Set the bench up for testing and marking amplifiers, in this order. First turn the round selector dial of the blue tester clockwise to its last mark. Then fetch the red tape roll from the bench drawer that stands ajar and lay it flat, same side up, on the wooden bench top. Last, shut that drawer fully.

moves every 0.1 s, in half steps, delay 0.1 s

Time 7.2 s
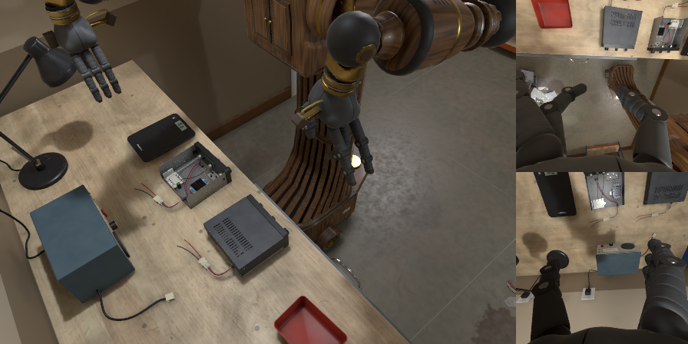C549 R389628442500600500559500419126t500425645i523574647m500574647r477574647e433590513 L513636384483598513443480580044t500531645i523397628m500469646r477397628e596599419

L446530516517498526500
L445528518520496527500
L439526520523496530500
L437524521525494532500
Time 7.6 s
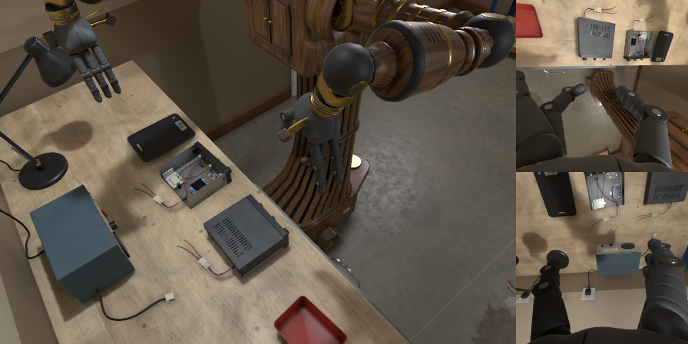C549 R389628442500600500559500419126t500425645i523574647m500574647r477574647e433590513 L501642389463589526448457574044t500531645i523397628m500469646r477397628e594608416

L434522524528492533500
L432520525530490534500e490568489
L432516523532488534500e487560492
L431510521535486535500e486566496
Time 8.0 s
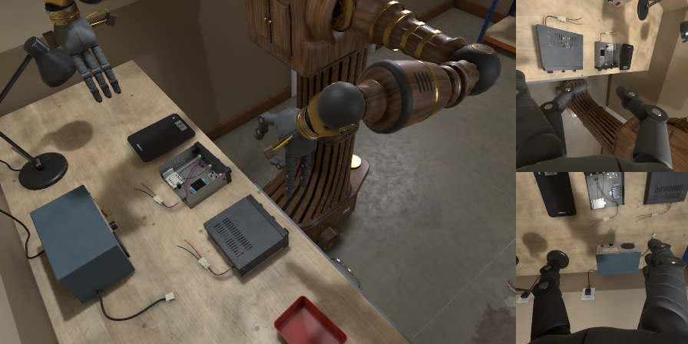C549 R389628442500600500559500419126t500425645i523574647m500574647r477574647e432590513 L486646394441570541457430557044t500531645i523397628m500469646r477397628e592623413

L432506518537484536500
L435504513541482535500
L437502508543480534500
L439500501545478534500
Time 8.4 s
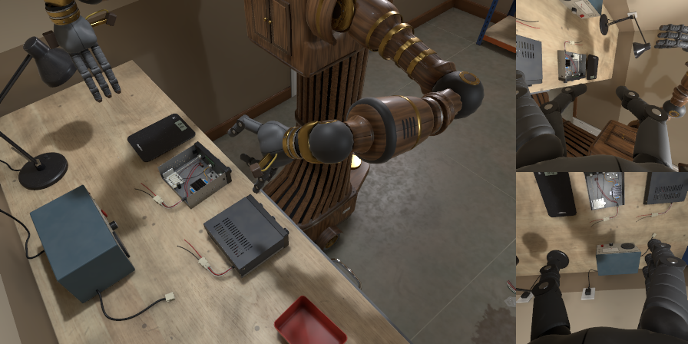C549 R389628442500600500559500419126t500425645i523574647m500574647r477574647e432590513 L473647398423542549470410531044t500531645i523397628m500469646r477397628e590635413

L446500495548478530500
L451500491552476529500
L455504483554474529500
L461510477557472525500
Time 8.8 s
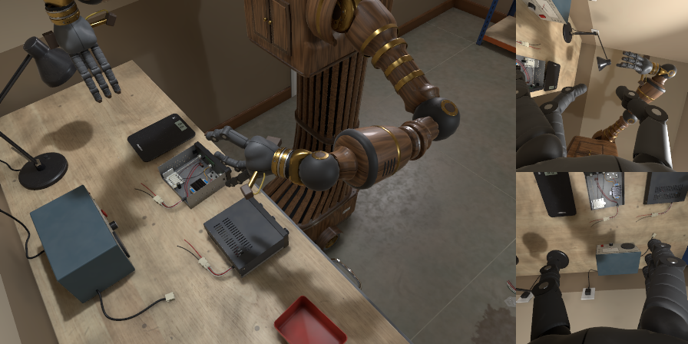C549 R389628442500600500559500419126t500425645i523574647m500574647r477574647e432590513 L459646395409501541493401486044t500531645i523397628m500469646r477397628e584658417

L465516471559472525500
L470526466560472522500
L474536460563472519500
L479544456564472517500
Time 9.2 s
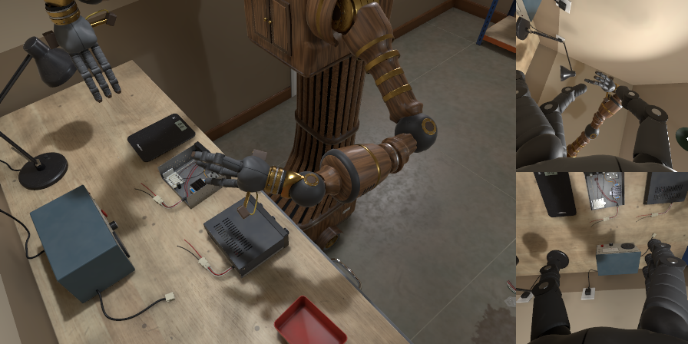C549 R389628442500600500559500419126t500425645i523574647m500574647r477574647e432590513 L452651387405472515515419444044t500531645i523397628m500469646r477397628e579676426

L483554455564472515500
L484564453563470513500
L483572449563468511500
L481578447561468507500
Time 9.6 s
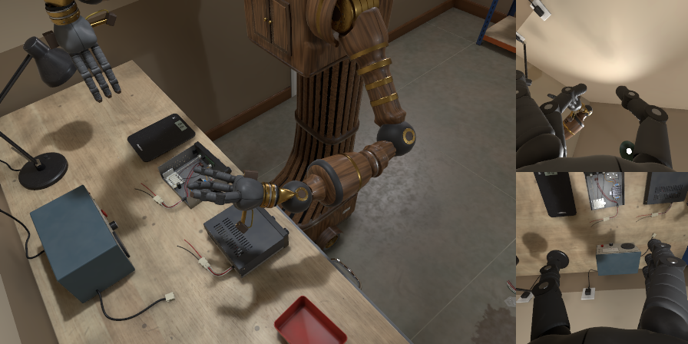C549 R389628442500600500559500419126t500425645i523574647m500574647r477574647e432590513 L448665376409465478537456418044t500531645i523397628m500469646r477397628e571690438

L477586451562470503500
L471590457561472501500
L465590465558474498500
L458588476554478493500
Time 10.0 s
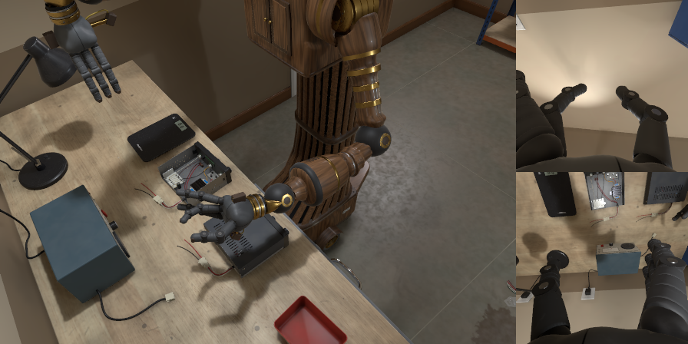C549 R389628442500600500559500419126t500425645i523574647m500574647r477574647e433590513 L443682366417479449554491416044t500531645i523397628m500469646r477397628e562698446

L454584488551484489500
L446578503549490488500
L442570515544494487500
L437562527542498488500
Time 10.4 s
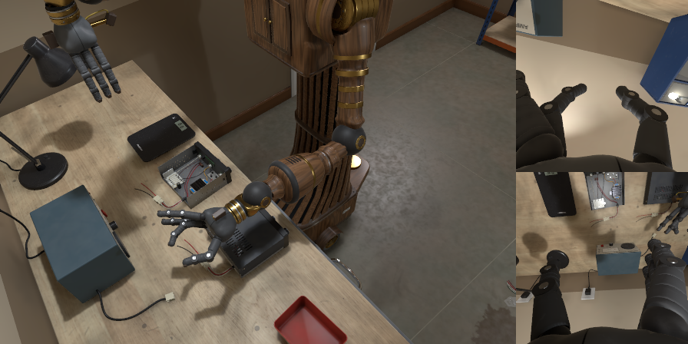C549 R389628442500600500559500419126t500425645i523574647m500574647r477574647e433590513 L431703365423510437563519425044t500531645i523397628m500469646r477397628e543704454

L435554538542504486500
L433544547538508487500
L433534554536510488500
L433526558532514489500
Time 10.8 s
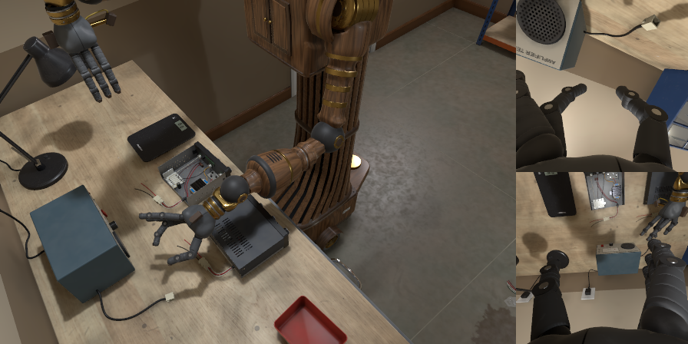C549 R389628442500600500559500419126t500425645i523574647m500574647r477574647e432590513 L416714375422534447563534430044t500531645i523397628m500469646r477397628e529704458

L436518561530516490500
L441514564528518491500
L444506565525518492500
L449500563523518492500
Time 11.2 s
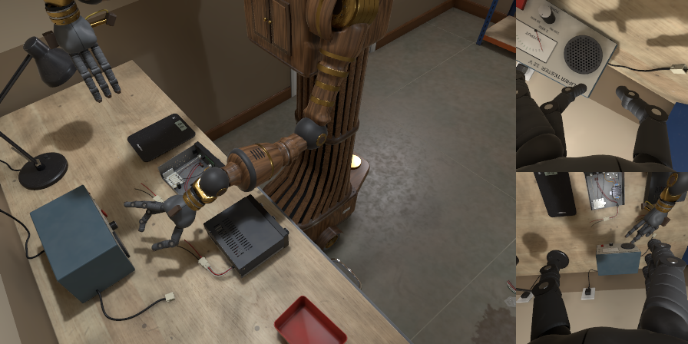C549 R389628442500600500559500419126t500425645i523574647m500574647r477574647e433590513 L403718390420549466556544430044t500531645i523397628m500469646r477397628e517702461

L455496561519518494500
L460494557517516494500
L464494552515516495500
L471492545514514498500
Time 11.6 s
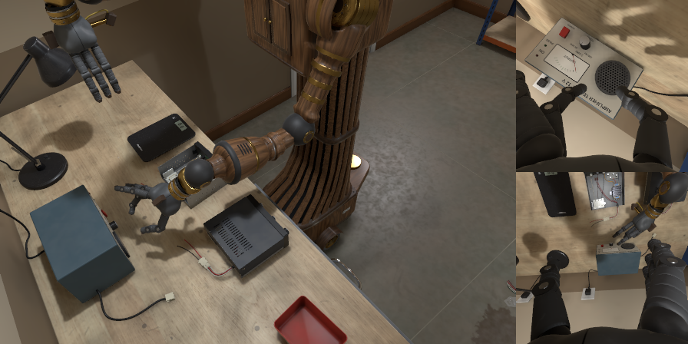C549 R389628442500600500559500419126t500425645i523574647m500574647r477574647e433590513 L394717401419555481551550430044t500531645i523397628m500469646r477397628e511700463

L475490540510512499500
L482492533508510497500
L485492526506508498500
L489494518504506499500
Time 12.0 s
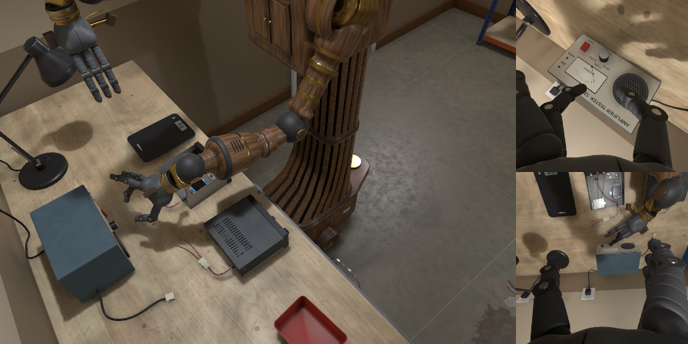C549 R389628442500600500559500419126t500425645i523574647m500574647r477574647e433590513 L389716410419558492545555430044t500531645i523397628m500469646r477397628e505697464

L495496510504504499500
hold
hold
hold
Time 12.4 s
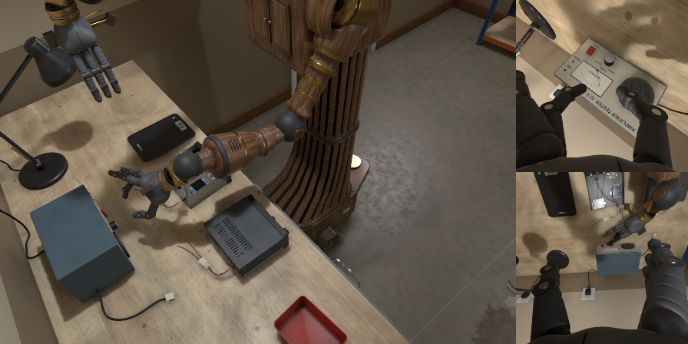C549 R389628442500600500559500419126t500425645i523574647m500574647r477574647e432590513 L388715412419558495545556430044t500531645i523397628m500469646r477397628e504697464

hold
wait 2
L490514501
L479532501503500501500
L468548500503500503500
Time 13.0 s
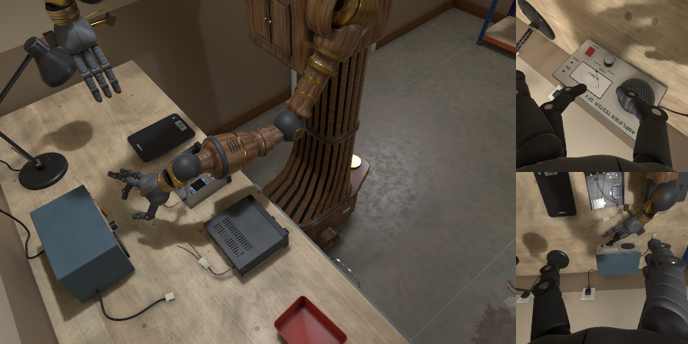C549 R389628442500600500559500419126t500425645i523574647m500574647r477574647e432590513 L386719412419558495544556430044t500531645i523397628m500469646r477397628e503696464

L460558499503500503500
L456560500504500501500
L456556500
L460544501503498501500
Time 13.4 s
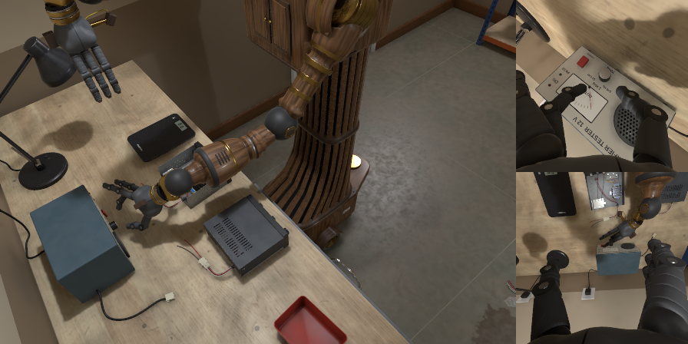C549 R389628442500600500559500419126t500425645i523574647m500574647r477574647e433590513 L377732411418557497544559432044t500531645i523397628m500469646r477397628e495690461

L468530500
L475520500
L478514499
hold
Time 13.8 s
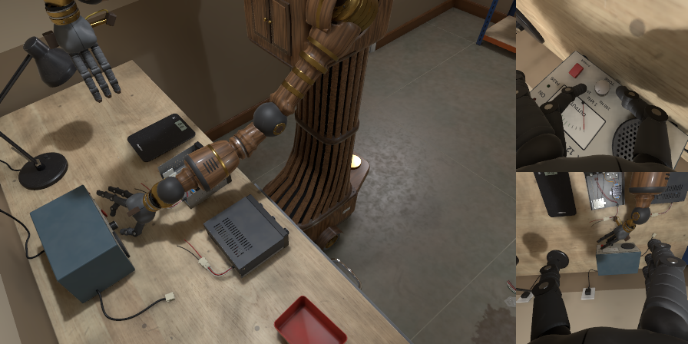C549 R389628442500600500559500419126t500425645i523574647m500574647r477574647e433590513 L370737411418557497544560433044t500531645i523397628m500469646r477397628e489683457

hold
L501500502
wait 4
Lt500490500m500507502
Lm500506502
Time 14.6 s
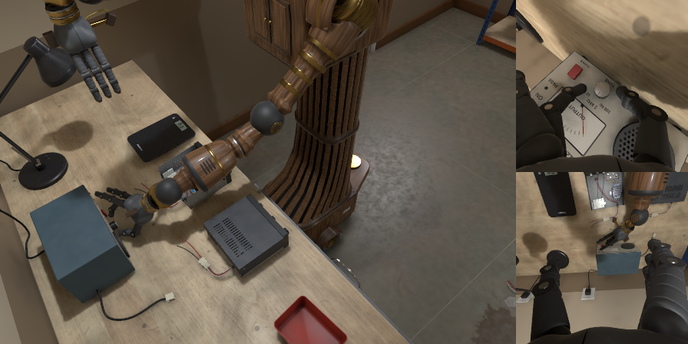C549 R389628442500600500559500419126t500425645i523574647m500574647r477574647e432590513 L370737411418557497544560433044t500531645i523397628m500469647r477397628e488682457

Lt500492500m500506502
Lm500509500
Lm500510500
Lt500498500m500510499
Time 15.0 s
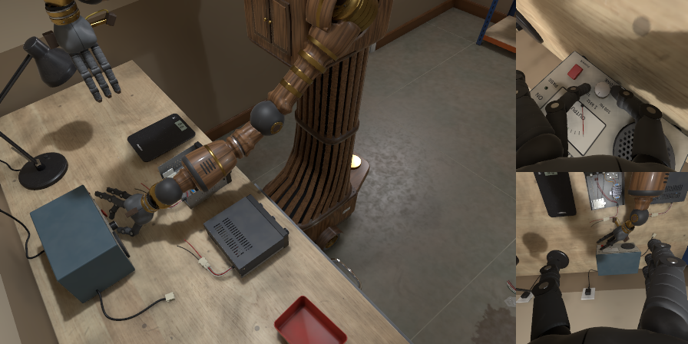C549 R389628442500600500559500419126t500425645i523574647m500574647r477574647e432590513 L370737411418557497544559433026t500522645i523397628m500478649r477397628e488682457

Lt500497500m500510499
Lm500512498
Lt500496499
Lm500510497
Lt500495498
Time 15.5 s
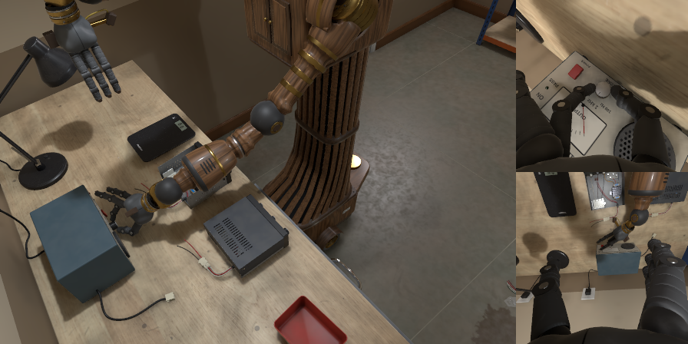C549 R389628442500600500559500419126t500425645i523574647m500574647r477574647e432590513 L370737411418557497544560433021t500522646i523397628m500483650r477397628e488682457

Lt500494497
L500500500497500499500t500493496
L500500500492500494500
L501498502484500489500
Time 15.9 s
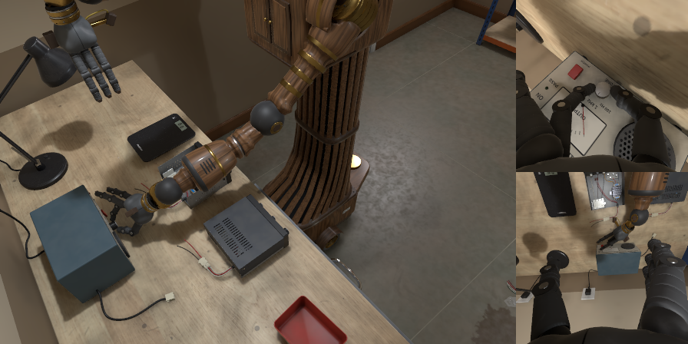C549 R389628442500600500559500419126t500425645i523574647m500574647r477574647e432590513 L370737411418557496544558432021t500521644i523397628m500483649r477397628e488683458

L499498503475500483500
L499496503470500480500
L499496503470500478500
L497498503469500477500
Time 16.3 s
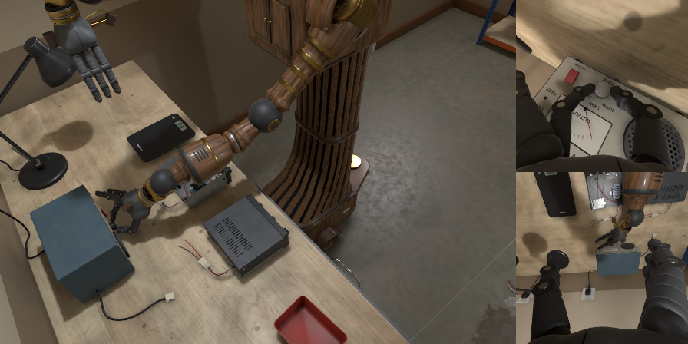C549 R389628442500600500559500419126t500425645i523574647m500574647r477574647e432590513 L370737412426565485550538422020t500521644i523397628m500483649r477397628e486683463

L497498505467500477500
L499498504467498477500
L499498504467498477500
L497498505470500478500
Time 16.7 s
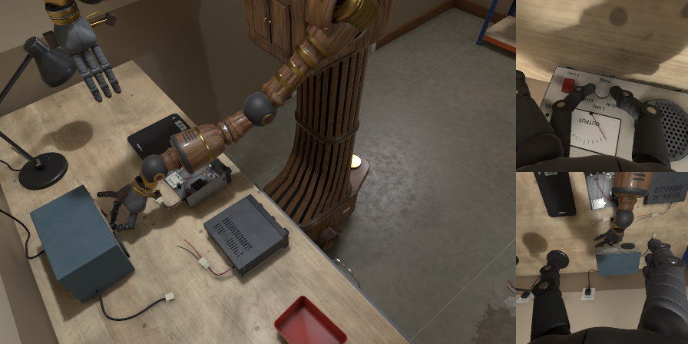C549 R389628442500600500559500419126t500425645i523574647m500574647r477574647e433590513 L369737412436571470554513417020t500521644i523397628m500483649r477397628e482681467

L499498504472500480500
L499498504475500483500
hold
hold
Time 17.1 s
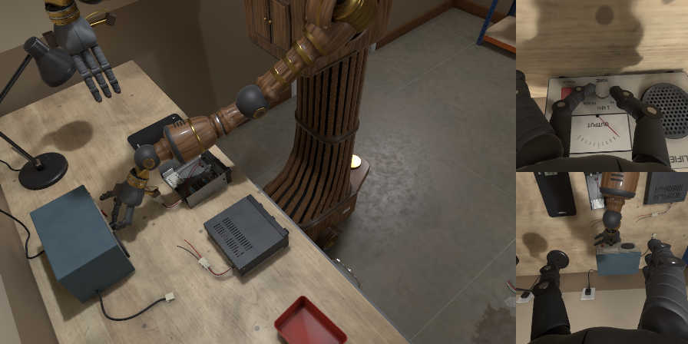C549 R389628442500600500559500419126t500425645i523574647m500574647r477574647e433590513 L369737412447571454553486417021t500521644i523397628m500483649r477397628e478677471

hold
Lt500506500m500490500
Lt500511500m500491500
Lt500514500m500491500
Lt500506500m500492499
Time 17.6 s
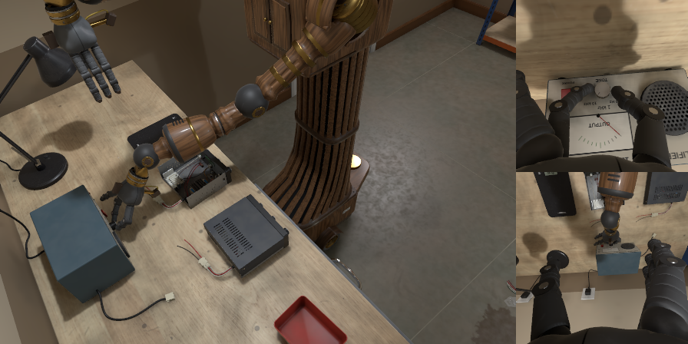C549 R389628442500600500559500419126t500425645i523574647m500574647r477574647e432590513 L369737412447571454553486417030t500525644i523397628m500477649r477397628e478677471

Lt500499501m500494499
Lt500496501m500496498
hold
hold
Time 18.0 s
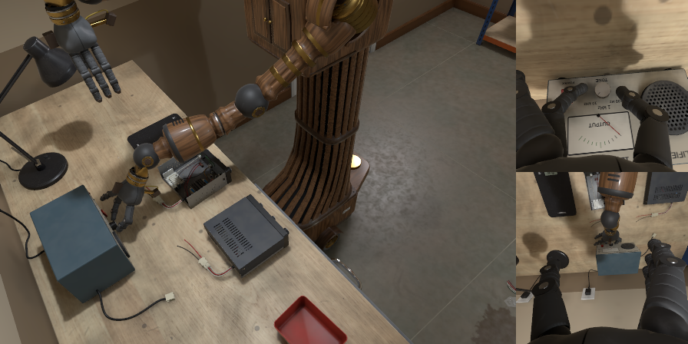C549 R389628442500600500559500419126t500425645i523574647m500574647r477574647e432590513 L369737412447571454554486417042t500530645i523397628m500470648r477397628e478677471

hold
hold
L500498500
R501490502e501486502 L500490500e497488499
R501476502e501472502 L500476500e498474501
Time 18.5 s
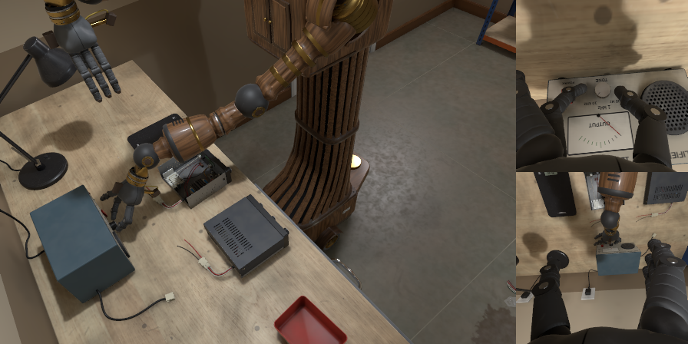C549 R389628442500600500559500419126t500425645i523574647m500574647r477574647e433589513 L369737412447571454553486417041t500528645i523397628m500469647r477397628e478676471

R500460500e497468499 L500460500e500464500
R503448501e494478496 L503450501e501462504
R503446501e494476496 L503448501e501460504
R500452500e497468497 L501450502499500498500e501458502
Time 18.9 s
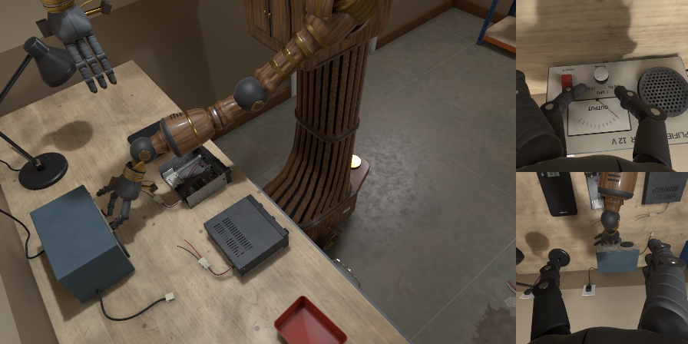C549 R389618442500600500559500419126t500425645i523574647m500574647r477574647e432583512 L369728412447571454554486417041t500528645i523397628m500469647r477397628e478668471

R499456498e500460500 L500454500e498456501
R500458500e500456500 L500458500e500456500
R502458499e501454502 L502460499e500458500
R502464499e505444503 L502464499e499456498
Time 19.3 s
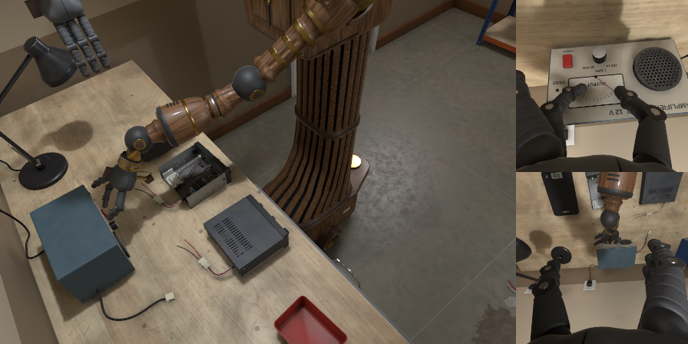C549 R389608442500600500559500419126t500425645i523574647m500574647r477574647e432574512 L369718412448571454553485417041t500528645i523397628m500469647r477397628e478658471

R500478500e508444506 L500478500e499464496
Re506470504 L500492500e499482498
hold
hold
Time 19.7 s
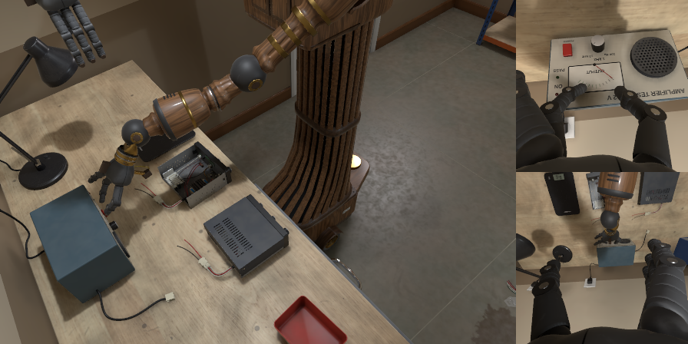C549 R389605442500600500559500419126t500425645i523574647m500574647r477574647e433567513 L369714412448571454553485417041t500528645i523397628m500469647r477397628e477654471

R500498500
hold
L509498497502498499500t500524500i500543518m500480499r500543518
L530502490505496496500t500530500i500544518m500472499r500544518
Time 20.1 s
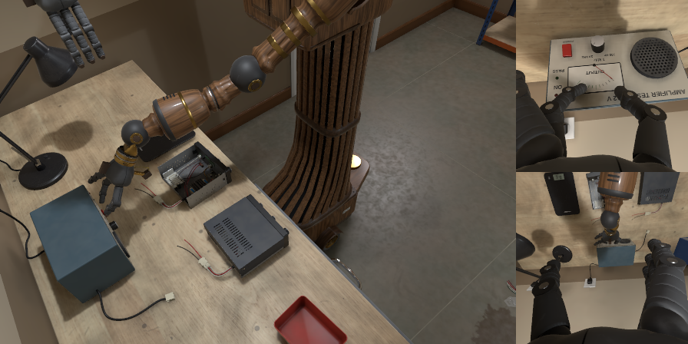C549 R389605442500600500559500419126t500425645i523574647m500574647r477574647e433567513 L369714412448572454554485417042t500529645i523398629m500468647r477398629e478654471

L554506480508494493500t500537500i500524512m500472500r500524512
L577508470512490492500t500532499i500500503m500477500r500500503
L594510467515486493500t500522499i500496502r500496502
L608510464516484497500t500511499i500496500m500491500r500496500
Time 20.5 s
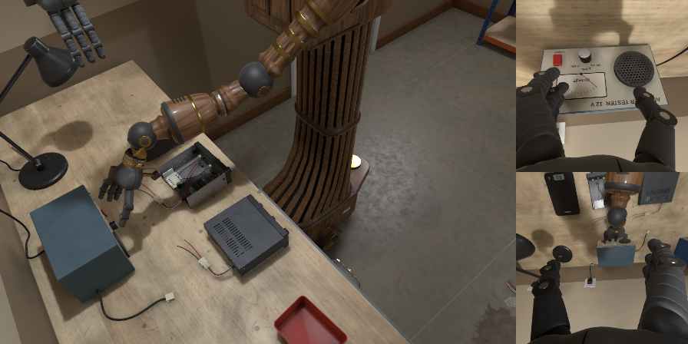C549 R389605442500600500559500419126t500425645i523574647m500574647r477574647e433567513 L383716407454577456558489419116t500568646i523429646m500434647r477429646e487664472

L616510464515482499500t500505499m500493499
L618508463513478502500
L618506461511474503500
L618504463511472503500
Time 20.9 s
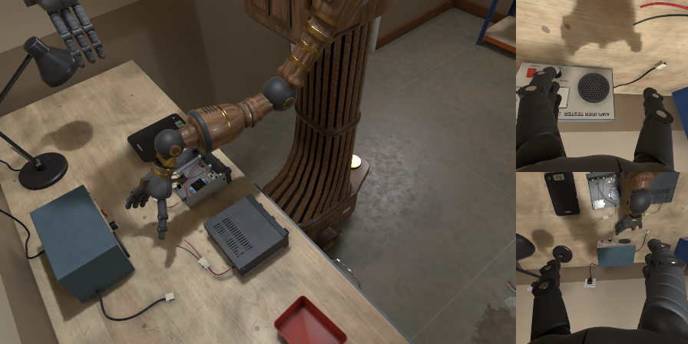C549 R389605442500600500559500419126t500425645i523574647m500574647r477574647e432567513 L408718399460582459569497428126t500576645i523426647m500426646r477426647e504676470

L620502467511470501500
L620500473510470499500
L621498477511470496500
L621496479513470496500
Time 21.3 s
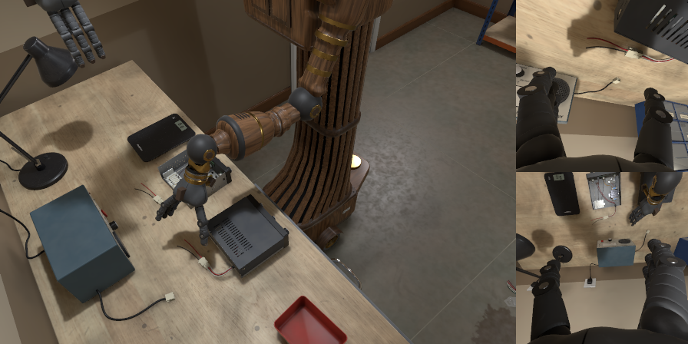C549 R389605442500600500559500419126t500425645i523574647m500574647r477574647e433567513 L434719392469585458583503445126t500576645i523426646m500426646r477426646e523682467

L620496481514468498500
L621496483514468498500
L623496484514468498500
L624496486512468498500
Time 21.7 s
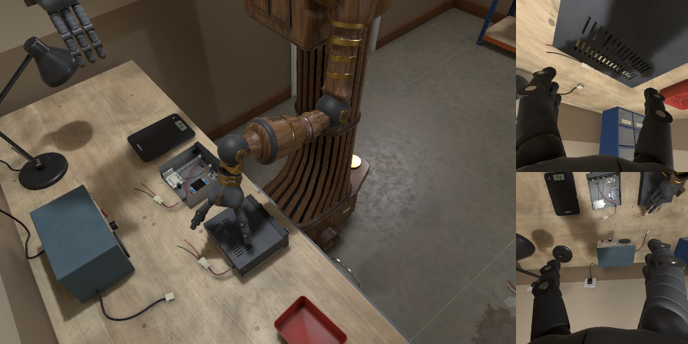C549 R389605442500600500559500419126t500425645i523574647m500574647r477574647e433567513 L461718388480590461594506466126t500576645i523426646m500426646r477426646e544683459

L623496489515468499500
L623496489515468499500
L623496489516468497500
L623498491516466497500
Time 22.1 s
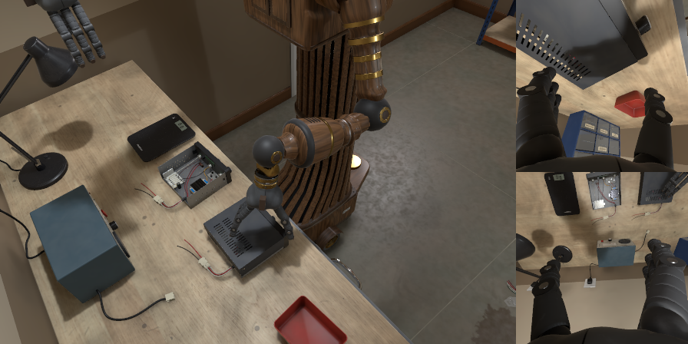C549 R389605442500600500559500419126t500425645i523574647m500574647r477574647e433567513 L488717386489594466599508490126t500576645i523426646m500426646r477426646e570674447

L622502493516466497500
L621508498517466494500
L621516504516464492500
L617526510514466491500
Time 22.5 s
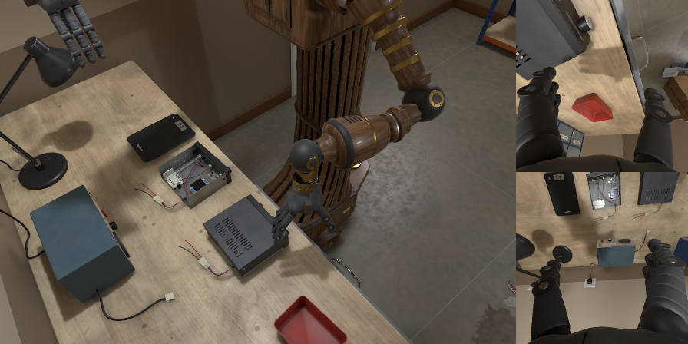C549 R389605442500600500559500419126t500425645i523574647m500574647r477574647e433567513 L515719385500597476599504517126t500576645i523426646m500426646r477426646e594651435

L612536514514468491500
L609548517516468491500
L602562517517470494500
L591576514520470498500
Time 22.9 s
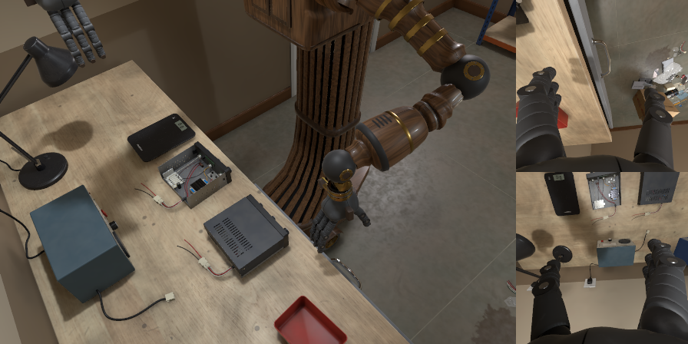C549 R389605442500600500559500419126t500425645i523574647m500574647r477574647e433567513 L540728388511599488591495540126t500576645i523426646m500426646r477426646e603635431

L577582508519472500500
L558580504516478503500
L540570499511484503500
L524554496509490501500
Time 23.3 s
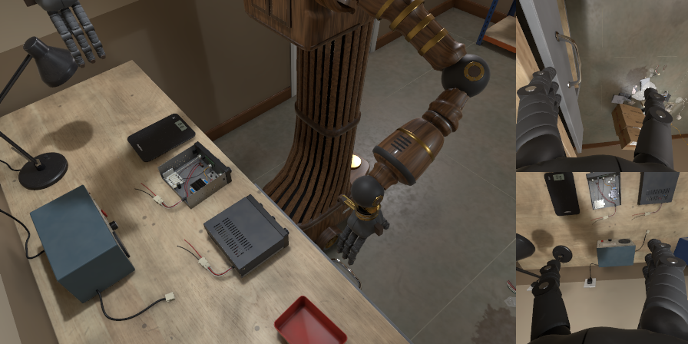C549 R389605442500600500559500419126t500425645i523574647m500574647r477574647e433567513 L555746390511599504582489556126t500576645i523426646m500426646r477426646e602645438

L511534496504496501500
L504514499
hold
hold
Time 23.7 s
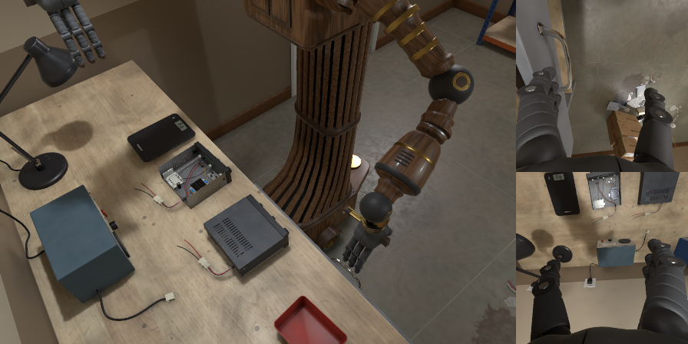C549 R389605442500600500559500419126t500425645i523574647m500574647r477574647e433567513 L557752389510599507580488558126t500576645i523426646m500426646r477426646e600650440

hold
hold
L496518499
L489540499
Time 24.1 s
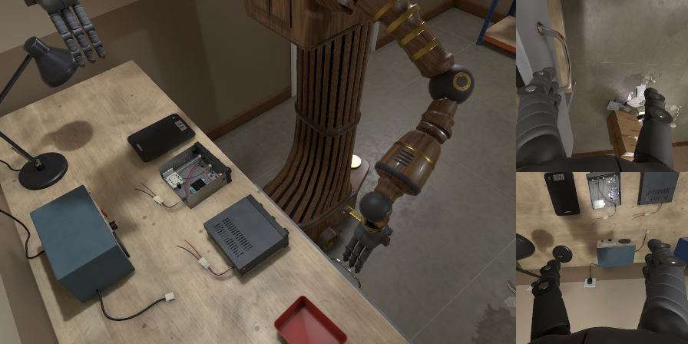C549 R389605442500600500559500419126t500425645i523574647m500574647r477574647e433567513 L557752389510599507580488558126t500576645i523426646m500426646r477426646e600650440

L485550501500498500500
L485552501
L488554502
L491556503
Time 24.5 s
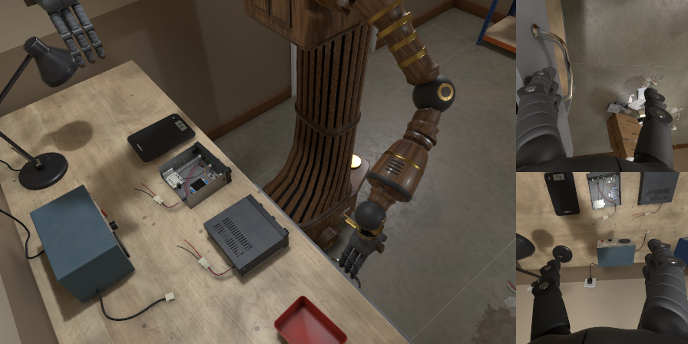C549 R389605442500600500559500419126t500425645i523574647m500574647r477574647e433567513 L554764389510599508580487559126t500576645i523426646m500426646r477426646e590663445

L499554504
L509546508
L525528519501500502500
L542508532503500501500
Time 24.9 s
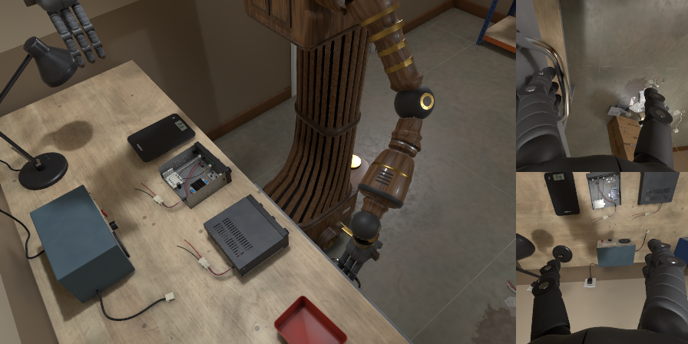C549 R389605442500600500559500419126t500425645i523574647m500574647r477574647e433567513 L555774390510599508580488559126t500576645i523426646m500426646r477426646e585668448

L564500546504500501500
L581500560504500501500i500505502m500503501r500505502
L592500567507500502500i500506503m500504502r500506503
L595498570507500502500i500507503m500504502r500507503
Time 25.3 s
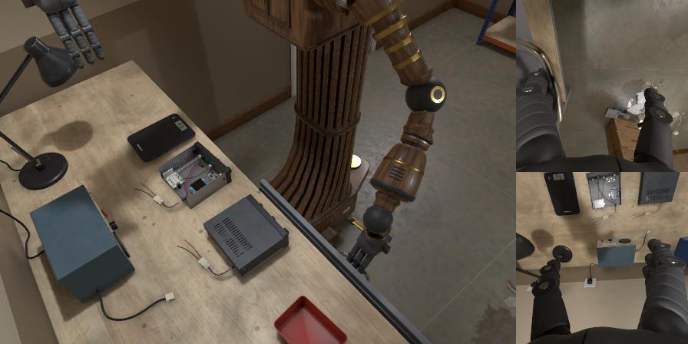C549 R389605442500600500559500419126t500425645i523574647m500574647r477574647e433567513 L567775400508599510580487558126t500576645i523422645m500424645r477422644e598661451

L593500570507500502500i500507503m500504502r500507503
L592500567507500502500i500507503m500504502r500507503
L592500567508500504500r500506503
L592498567509500503500
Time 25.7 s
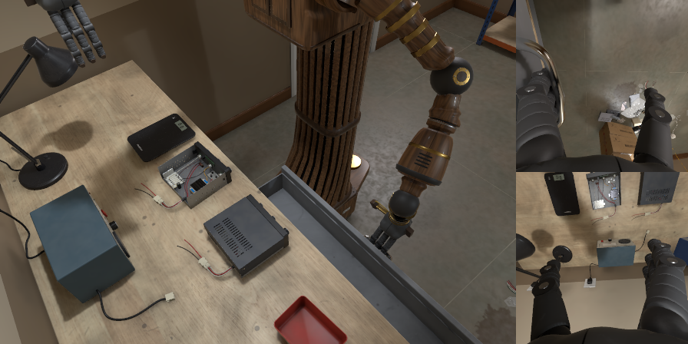C549 R389605442500600500559500419126t500425645i523574647m500574647r477574647e433567513 L586775413506599514581487557126t500576645i523426646m500427647r477426646e610651455

L592498569509500501500
L592500569507498502500i500504502
L592500569507498502500m500501500r500505502
L592500567509500501500
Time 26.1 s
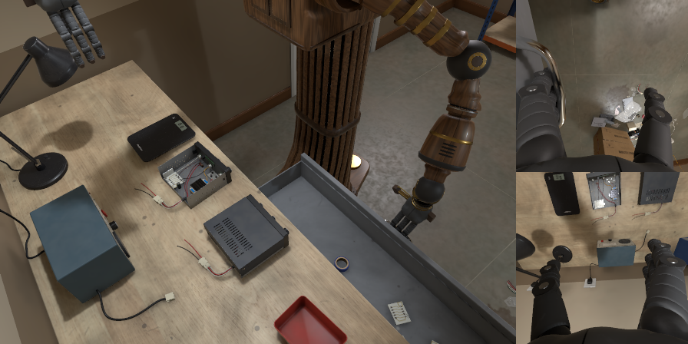C549 R389605442500600500559500419126t500425645i523574647m500574647r477574647e433567513 L604774427504598519581486557126t500576645i523427647m500427647r477426647e618643459

L586500564509500501500i500503501
L578498558m500499500r500505502
L561498545504498501500m500498499
L542500532504500501500
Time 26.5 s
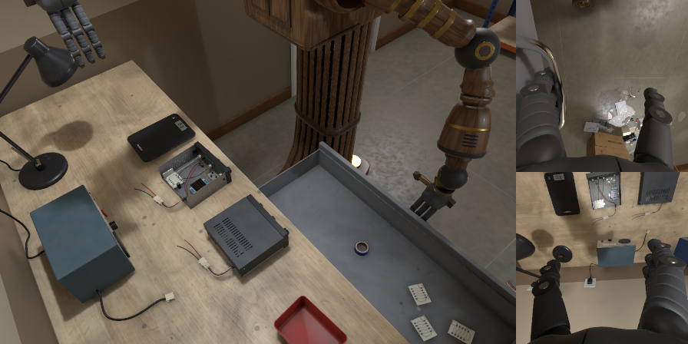C549 R389605442500600500559500419126t500425645i523574647m500574647r477574647e433567513 L621774439503597522582485556126t500576645i523428648m500427647r477427647e621640463

L523500518i500499500r500503501
Li500497499r500501500
hold
Li500498499r500501500
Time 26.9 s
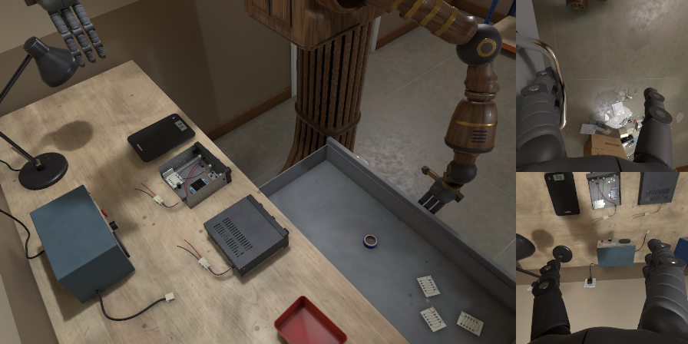C549 R389605442500600500559500419126t500425645i523574647m500574647r477574647e433567513 L625774442503597524582484555126t500576645i523427648m500426646r477429648e622640464

L500496500501500502500t500496500i500503499m500505500r500499499
L500484500501502510500t500488500i500511499m500512500r500497499
L503468501504506518500t500488500i500511500m500512500
L506454500504508526500t500490500i500504500m500511500
